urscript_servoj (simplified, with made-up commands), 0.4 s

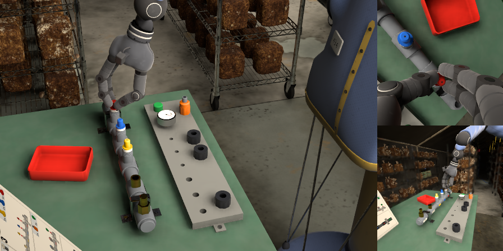R joints 131 30 -125 126 -59 -1 -141, 711 -116 101, 38 2 -92, 72 -63 29, 2, tips 0 -13 176, 15 7 176, -15 15 179. Torso joints 570. Camera 832 1075 862, -21 -79 -58, -97 25 1
servoj([2.2923, 0.5182, -2.1874, 2.1954, -1.0319, -0.0179, -2.4522])
rq_move(252)
set_thumb([0.000, -0.013, 0.176])
set_index([0.015, 0.007, 0.176])
set_middle([-0.015, 0.015, 0.179])
set_torso([0.570])

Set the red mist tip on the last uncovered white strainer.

servoj([2.3068, 0.5142, -2.1952, 2.1950, -1.0236, -0.0074, -2.4508])
rq_move(240)
set_thumb([0.000, -0.018, 0.177])
set_index([0.015, 0.011, 0.176])
set_middle([-0.015, 0.019, 0.178])
